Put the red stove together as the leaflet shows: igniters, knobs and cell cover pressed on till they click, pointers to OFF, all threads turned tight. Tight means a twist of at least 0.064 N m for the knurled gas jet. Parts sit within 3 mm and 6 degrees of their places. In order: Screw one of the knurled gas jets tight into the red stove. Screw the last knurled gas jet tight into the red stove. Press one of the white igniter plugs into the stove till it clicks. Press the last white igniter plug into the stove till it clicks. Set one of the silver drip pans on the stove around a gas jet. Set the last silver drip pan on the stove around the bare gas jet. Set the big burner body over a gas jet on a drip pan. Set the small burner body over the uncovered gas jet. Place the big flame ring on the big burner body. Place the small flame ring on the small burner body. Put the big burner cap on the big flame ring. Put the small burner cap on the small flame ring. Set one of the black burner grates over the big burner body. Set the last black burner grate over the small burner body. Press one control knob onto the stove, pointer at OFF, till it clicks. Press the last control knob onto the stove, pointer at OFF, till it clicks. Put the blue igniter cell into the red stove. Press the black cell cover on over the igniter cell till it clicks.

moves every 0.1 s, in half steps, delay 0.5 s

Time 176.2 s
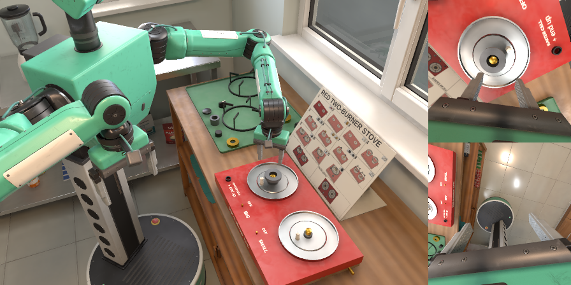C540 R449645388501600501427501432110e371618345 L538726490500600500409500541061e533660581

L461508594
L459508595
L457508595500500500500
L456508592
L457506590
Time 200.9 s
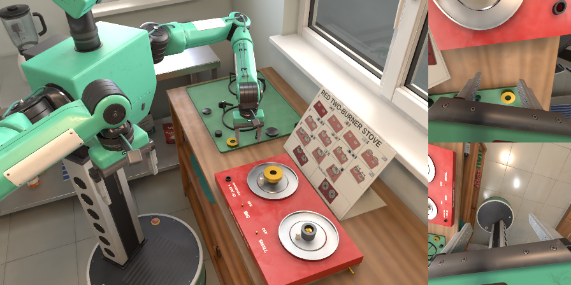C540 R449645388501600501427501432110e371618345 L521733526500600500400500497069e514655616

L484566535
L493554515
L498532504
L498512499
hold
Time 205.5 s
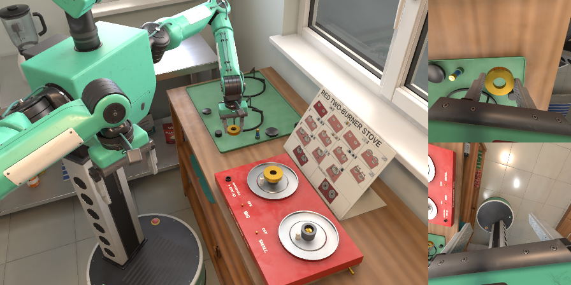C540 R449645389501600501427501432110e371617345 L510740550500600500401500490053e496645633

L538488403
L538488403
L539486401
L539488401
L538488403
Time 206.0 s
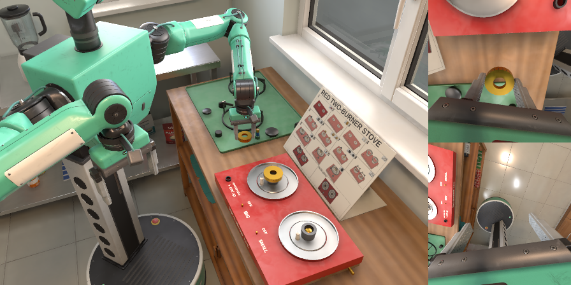C540 R449645388501600501427501432110e371618345 L520731524500600500401500490053e515654615

L538486403e533504403
L538486403e528500401
L538486403e522502400
L538488403e516502397
L537488405
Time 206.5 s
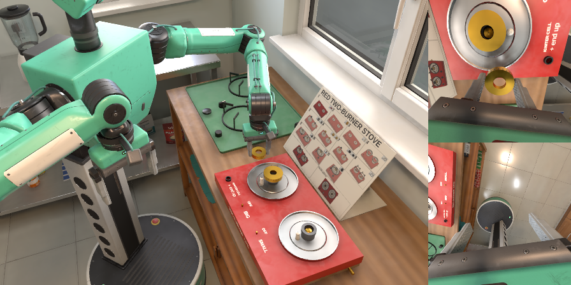C540 R449645388501600501427501432110e371618345 L531729497499600500401499490053e529661589

L539486406
L540486404
L540486404
L539486406
L540486404
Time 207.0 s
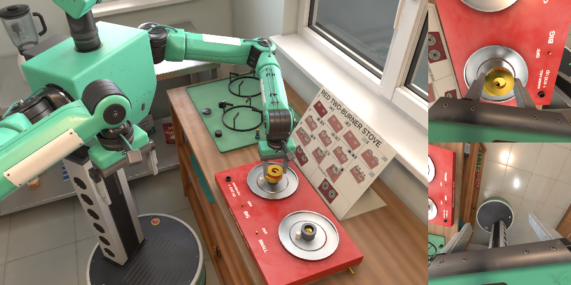C540 R449645388501600501427501432110e371618345 L542726469499600500401499490053e536662562

L539490406
L534512416e465494389
L527536436
L517544468
L507542494
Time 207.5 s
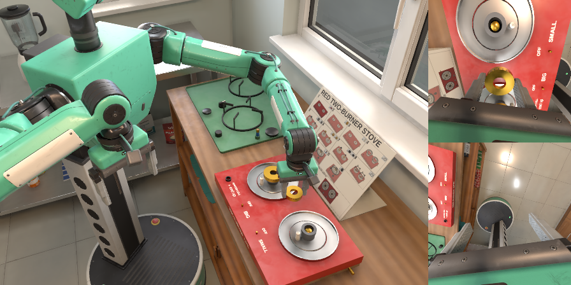C540 R449645388501600501427501432110e371617345 L553723442499600500401499490053e536661534

L502524505
hold
hold
hold
hold
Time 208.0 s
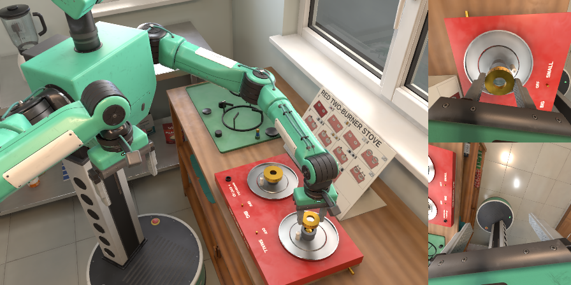C540 R449645388501600501427501432110e371617345 L560729421499600500401499490053e527661508

hold
L499496506
L498496508
hold
hold
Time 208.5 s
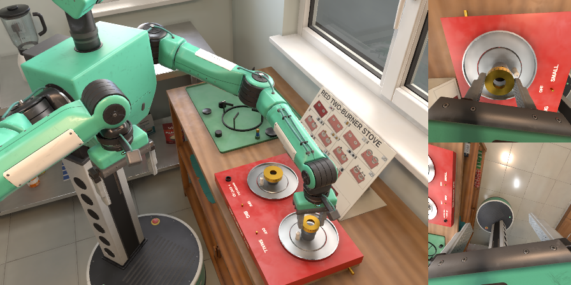C540 R449645388501600501427501432110e371617345 L561732421500600500401500490053e526663508

hold
L498512504
L498526504
L497528503
L497518501
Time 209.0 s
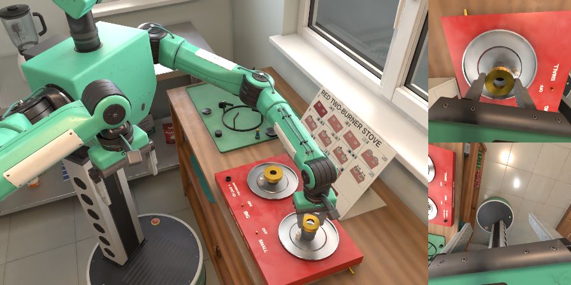C540 R449645388501600501427501432110e371617345 L561732422500600500401500490053e527663509

L498508504
hold
hold
hold
L499498502500500500500
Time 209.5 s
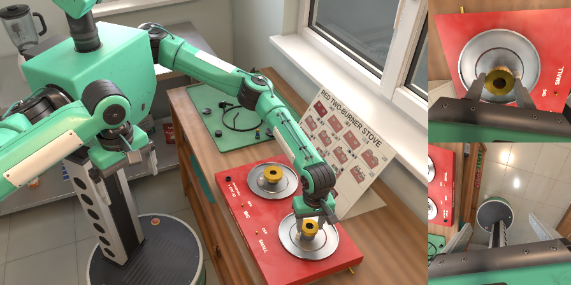C540 R449645388501600501427501432110e371617345 L561738422500600500401500490053e526666508

hold
hold
hold
L498496504
hold
hold
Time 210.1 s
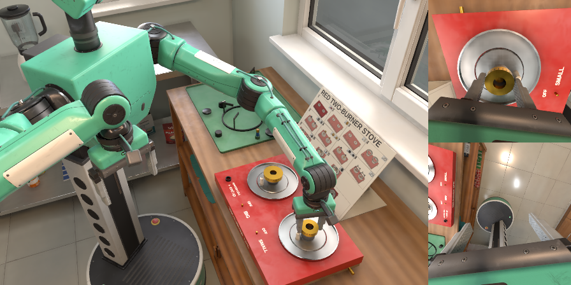C540 R449645388501600501427501432110e371617345 L561738421499600500401499490053e525666507

hold
hold
L498498504500500500510
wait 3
L498488504
L498468504
L499446517501500498511
L495428540
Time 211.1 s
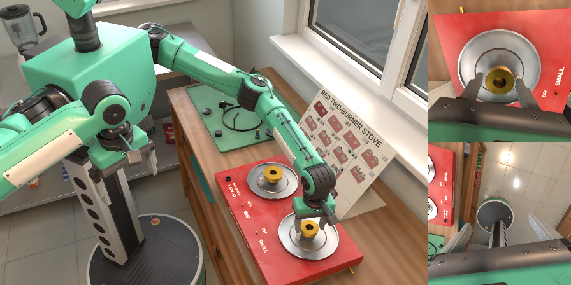C540 R449645388501600501427501432110e371617345 L561738421499600500401499490063e525666507

L494438566
L494474590e533494596
L494500605e528502607
L492508609
L490508608
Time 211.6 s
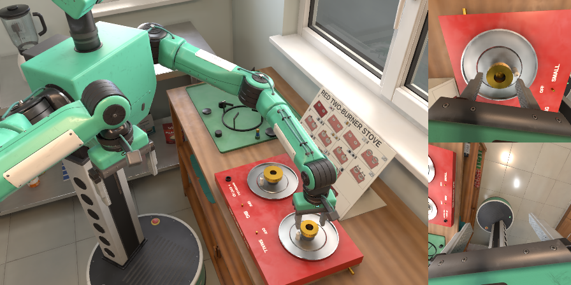C540 R449645388501600501427501432110e371617345 L561732423500600500401500490071e527663510

L491510606
L492510609
L492508609e496498599
L493508607e492496595
L493508607e486494597
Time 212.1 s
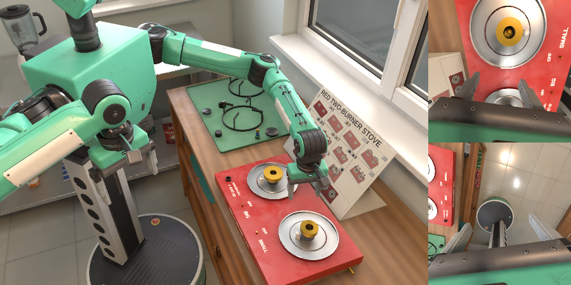C540 R449645388501600501427501432110e371617345 L559725446501600500401501490074e536661537

L491510606
L490508603
L492508604
L492508604
L492508604
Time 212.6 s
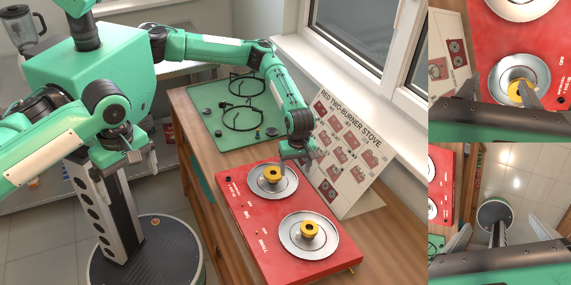C540 R449645388501600501427501432110e371617345 L558727475501600500401501490074e536662566

L491508606
L492508604
L492508604e455474574
L490508603e453472569
L492508604e450472565
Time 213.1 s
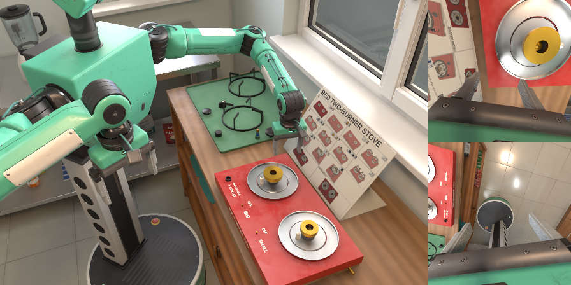C540 R449645388501600501427501432110e371618345 L556730504500600500401500490074e528660592

L492508604
L493508602
L492514600
L492522600
L493540583
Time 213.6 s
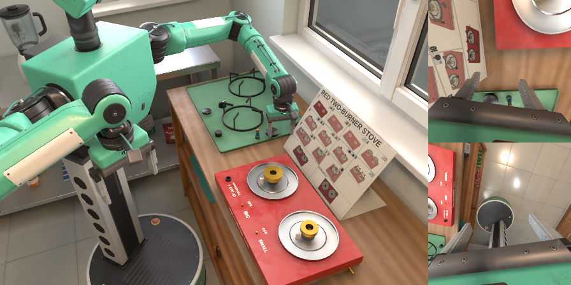C540 R449645388501600501427501432110e371618345 L554732533501600500401501490074e515654615

L496564557500500500500
L496570533
L498556514
L499534502500500500500
hold
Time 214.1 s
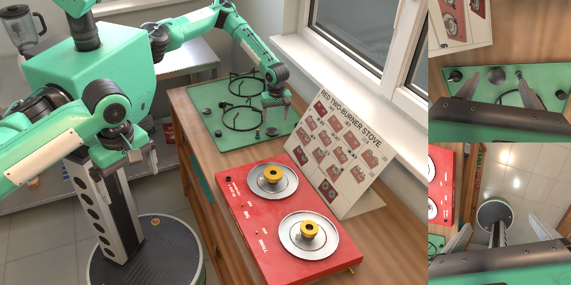C540 R449645389501600501427501432110e371618345 L552737561500600500401500490074e500646630

hold
hold
hold
L498498499
hold
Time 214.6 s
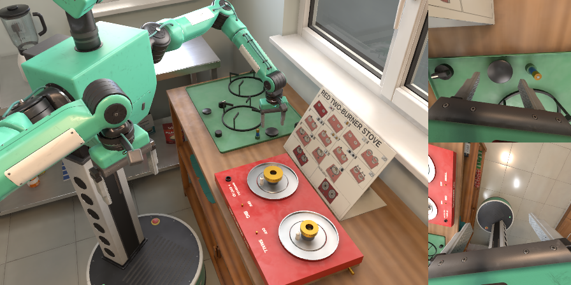C540 R450645388501600501427501432110e371618345 L552752570500600500401500490074e500648631

L497498497
L497498497
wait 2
L498518499
L497536501
L497540501
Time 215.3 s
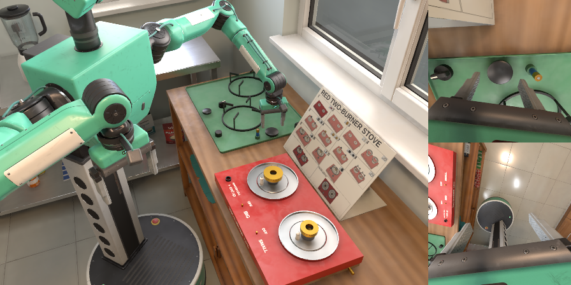C540 R449645389501600501427501432110e371618345 L552752569500600500401500490074e500648630

L497532501
L496518500
L498504499
hold
L497498501500500500460
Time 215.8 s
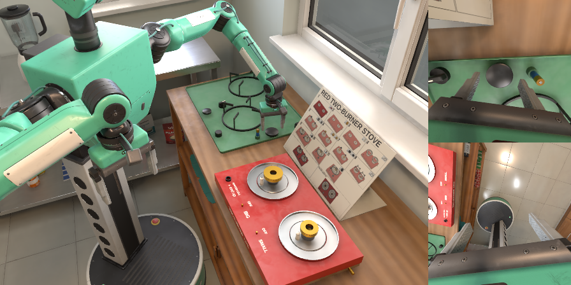C540 R449645389501600501427501432110e371618345 L552756569500600500401500490074e501650629

L497498501500500500460
L499498502500500500460
L500498500500500500490
L498494499500500500490
L498482499500500500490
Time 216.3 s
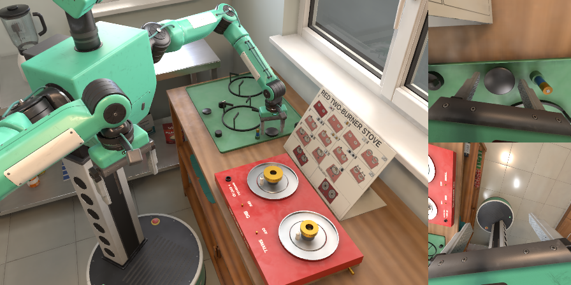C540 R449645389501600501427501432110e371618345 L552761569500600500401500490074e503652628

L498466499
L497462501
L496466500
L498478499
hold
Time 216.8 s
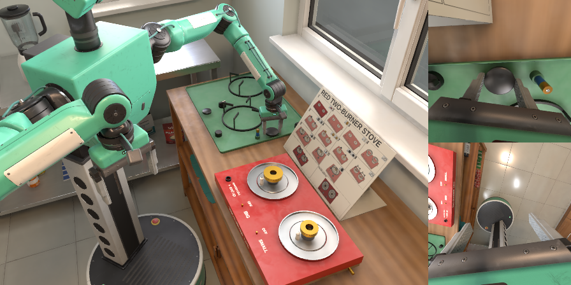C540 R449645389501600501427501432110e371618345 L552761569500600500401500490057e503652628

hold
hold
L496472498
L495446491
L493426468
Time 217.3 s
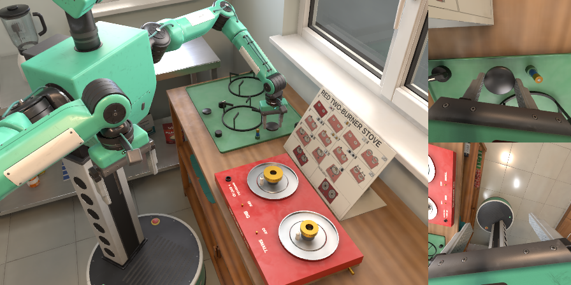C540 R449645389501600501427501432110e371618345 L552753569500600500401500490057e500649630

L489422442
L487436417
L486458401e547516460
L486470395
L486474397
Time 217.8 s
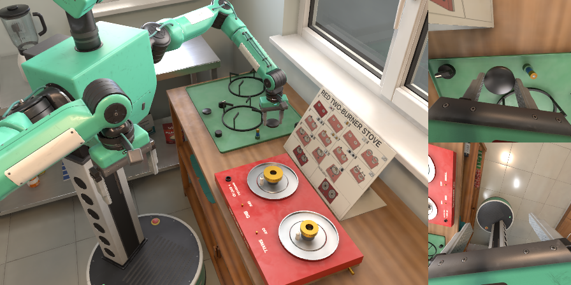C540 R449645389501600501427501432110e371618345 L552746567500600500401500490057e499647631

L481476397
L484476396
L485476394
L485476394
L485476394
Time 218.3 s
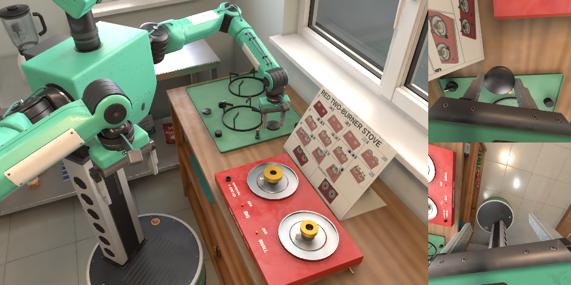C540 R449645388501600501427501432110e371618345 L549733542500600500401500490057e507650624

L486474397e548512410
L484474396e545506406
L485478399499500497500
L485492403
L487508417
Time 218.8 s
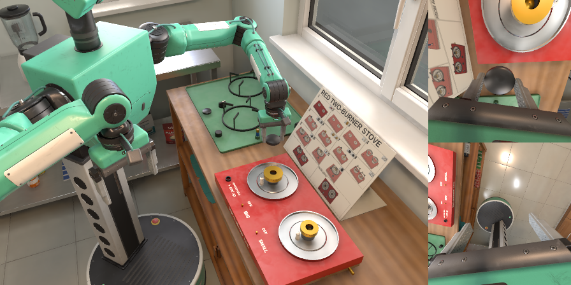C540 R449645388501600501427501432110e371618345 L545727513499600500401499490057e522657605

L492524450
L496534485
L499522502
hold
hold
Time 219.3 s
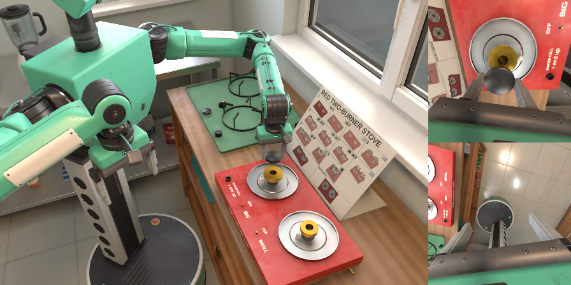C540 R449645388501600501427501432110e371617345 L541724485500600500401500490057e533661581

L499498502
hold
hold
L498498504
L499498506
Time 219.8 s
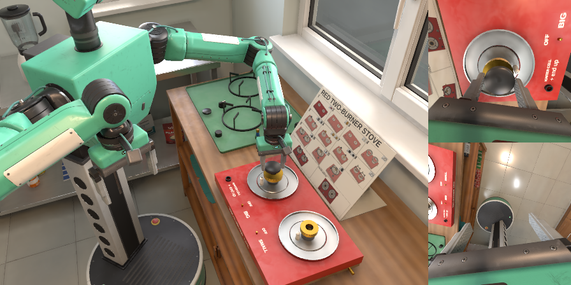C540 R449645388501600501427501432110e371617345 L540729481500600500401500490057e534664574

hold
hold
hold
L500510500
L501522498
L501522498
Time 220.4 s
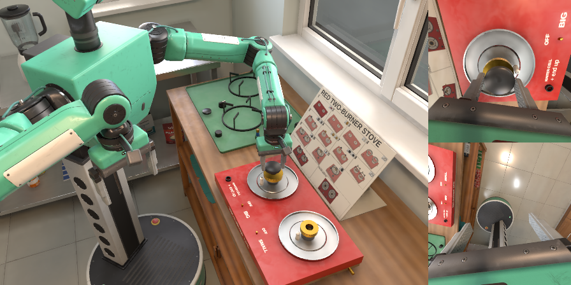C540 R449645388501600501427501432110e371617345 L540729481500600500401500490057e534664574

L500516500
hold
L497500503
hold
hold
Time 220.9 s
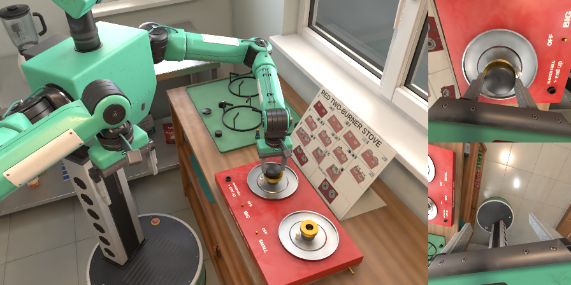C540 R449645388501600501427501432110e371617345 L541733481500600500401500490057e533666574

L499498502500500500511
hold
hold
hold
L499496502
